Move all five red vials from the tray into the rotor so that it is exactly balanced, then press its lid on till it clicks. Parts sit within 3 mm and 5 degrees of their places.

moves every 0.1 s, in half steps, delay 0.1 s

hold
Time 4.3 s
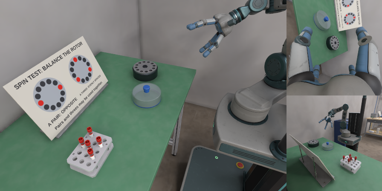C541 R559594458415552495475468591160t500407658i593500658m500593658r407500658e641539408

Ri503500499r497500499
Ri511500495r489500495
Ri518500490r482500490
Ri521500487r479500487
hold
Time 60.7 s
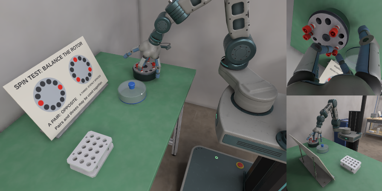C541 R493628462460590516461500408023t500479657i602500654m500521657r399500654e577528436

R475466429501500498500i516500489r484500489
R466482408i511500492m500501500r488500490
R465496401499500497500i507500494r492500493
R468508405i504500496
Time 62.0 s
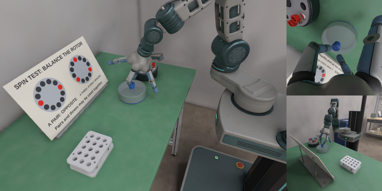C541 R482627429462591516461500408032t500474657i624500638m500525657r376500638e566528425

R501522503
R500528500
R500532500
R500530500
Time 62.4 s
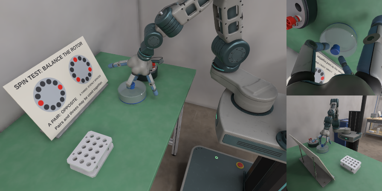C541 R482633429463591516461500408046t500467657i624500638m500532657r376500638e563529424

R502518501
hold
R501500498
hold
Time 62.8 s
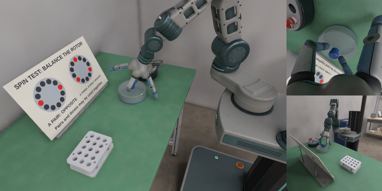C541 R482635429462591516461500408046t500467657i624500638m500532657r376500638e562530424

hold
hold
Rt500504500m500495500
hold
Rt500504500m500495500
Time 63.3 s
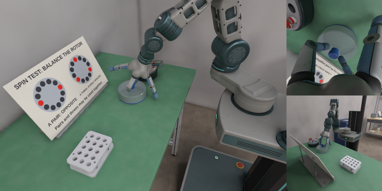C541 R482635429462591516461500408042t500469657i624500638m500530657r376500638e561530424

Rt500504500m500495500
Rt500504500m500495500
Rt500504500m500495500
Rt500504500m500495500
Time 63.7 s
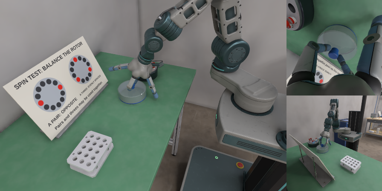C541 R482635429462591516461500408030t500475657i624500638m500524658r376500638e561530424

Rt500504500m500501500
Rt500503498m500493497r501500501
Rt500510495i497500503m500481491r505500505
Rt500516491i494500506m500471484r507500506
Rt500518491i493500506m500471483r507500506
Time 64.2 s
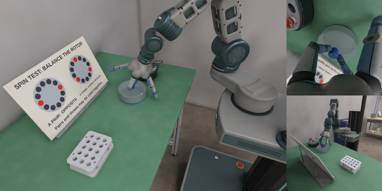C541 R482635429463591516461500408026t500477657i621500641m500522657r380500642e561530424

R499488502t500518491i492500506m500471483r507500505
R499470502i493500506r507500505
R503446508500502500500i493500505r507500505
R509424521i493500505r507500505
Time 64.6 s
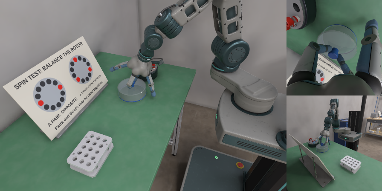C541 R482629430463591516461500408025t500477656i612500648m500522657r388500648e565529425

R514416540500504500500r507500505
R521420560500506500500i495500503r507500504
R527434576500508500500
R532446586500508500500
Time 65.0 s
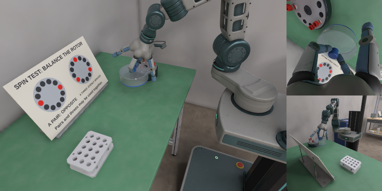C541 R486613442463591517458500409025t500477656i606500652m500522657r396500653e577526429

R536462592500510500500i497500501r504500502
R536474597500510500500
R536490597501510498500i496500502r504500502
R534502592500510500500i495500503r503500501
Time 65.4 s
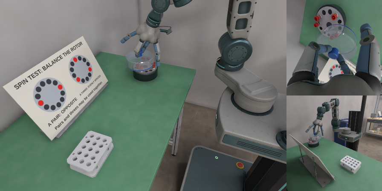C541 R494607462465591519452500413025t500477656i603500653m500522657r400500655e584526433

R527516572502508501500e508504523
R516524545
R509522521
R501510507500502500500
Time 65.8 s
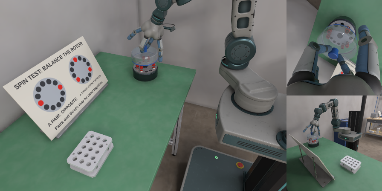C541 R498611473465591521449500414025t500477656i599500656m500522657r402500655e584527436

hold
hold
hold
R502514496
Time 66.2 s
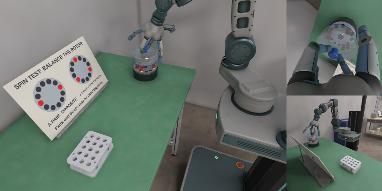C541 R498612473465591521448500415025t500477656i599500656m500522657r402500655e584527436

R502528496
R502538496
R501540498
R500532500
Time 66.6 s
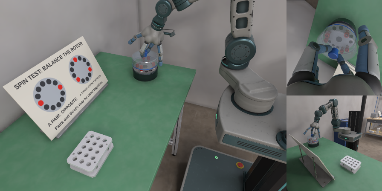C541 R498619472465591521448500415025t500477656i598500656m500522657r402500655e581527437

R500522500
R500518500
R501514498
R501508498
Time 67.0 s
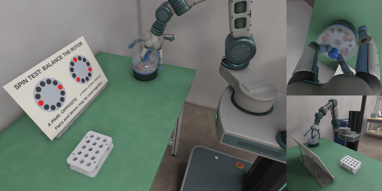C541 R498623472465591521448500415025t500477656i598500656m500522657r402500655e580528438

hold
hold
R500508500
R500514500
R500520500
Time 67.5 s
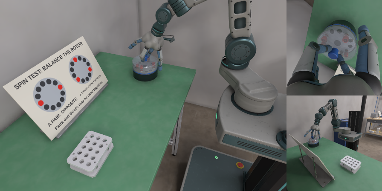C541 R498624472465591522448500415025t500477656i598500656m500521657r402500655e579528438

R500526500
R500526500
R500528500
hold
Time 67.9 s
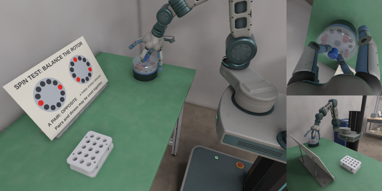C541 R498624472464591522448500415025t500477656i598500656m500521656r402500655e579528438

R500526500
R500518500
R500508500
R500500500
R500494500
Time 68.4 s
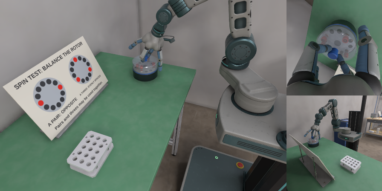C541 R498624472465591521448500415025t500477656i598500656m500521656r402500655e579528438

R500492500
hold
hold
R500498500t500509496m500485493
R500500500t500500499m500499500
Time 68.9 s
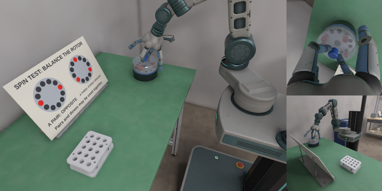C541 R498624472465591521448500415025t500477656i598500656m500521657r402500655e579528438

Rt500498500m500502500
R500498500t500496500m500504500
Rt500490500i507500496m500512499r493500496
R500494500t500484501i514500492m500517500r484500491
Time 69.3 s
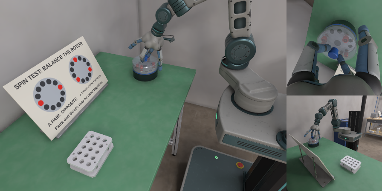C541 R498623473465591521448500415033t500473656i599500656m500525657r402500655e579528438

R501480498t500490501i518500488m500513500r482500489
R501462498i516500488r487500491
R506448496i512500490m500502500r489500491
R515438491i508500494r492500494
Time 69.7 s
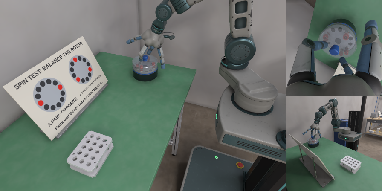C541 R498618472465591521448500415059t500461657i618500643m500539657r384500644e583527436

R533440477r495500496
R550448462i502500498r497500497
R562458454
R565466453
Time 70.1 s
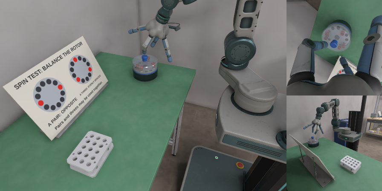C541 R506605466465591522448500415059t500461657i624500638m500539657r377500639e597526432

R553476461
R535486473
R516494487r500500501
hold
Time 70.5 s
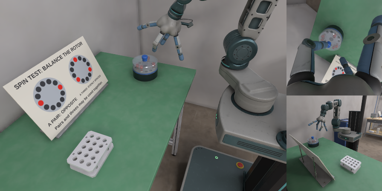C541 R516601459465591522448500415059t500461657i624500638m500539657r376500638e608527431

Rr499500500
hold
hold
hold
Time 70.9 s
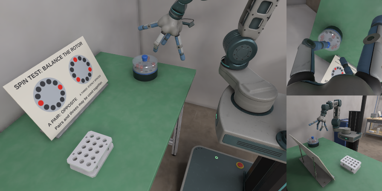C541 R516601459465591521448500415059t500461657i624500638m500539657r376500638e607527431

hold
hold
hold
hold
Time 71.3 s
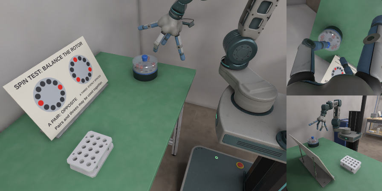C541 R516601459465591521448500415059t500461657i624500638m500539657r375500638e607527431

hold
hold
hold
hold
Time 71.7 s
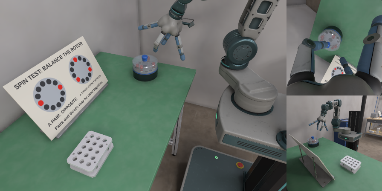C541 R516601459465591521448500415059t500461657i624500638m500539657r375500638e607527431

done
